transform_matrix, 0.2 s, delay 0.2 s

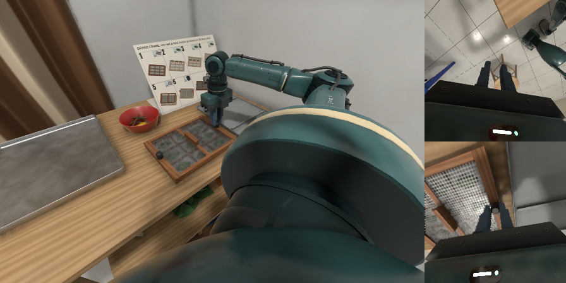R 351 -507 53, 0 0 -100, -28 -96 0, 19. L 385 320 112, -1 0 -100, -88 -48 1, 22. Base. Head -56 42. Camera 76 -70 410, 42 -62 -67, -83 -56 0
right matrix: 0.960 -0.281 -0.003 0.351 -0.281 -0.960 0.000 -0.507 -0.003 0.001 -1.000 0.053; gripper: 0.019
left matrix: 0.477 -0.879 -0.009 0.385 -0.879 -0.477 0.003 0.320 -0.007 0.006 -1.000 0.112; gripper: 0.022
base: 0.000 0.000 0.000
head: -0.977 0.731

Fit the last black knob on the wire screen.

right matrix: 0.960 -0.281 -0.004 0.351 -0.281 -0.960 0.000 -0.507 -0.004 0.001 -1.000 0.056; gripper: 0.031
left matrix: 0.477 -0.879 -0.008 0.385 -0.879 -0.477 0.002 0.321 -0.006 0.006 -1.000 0.112
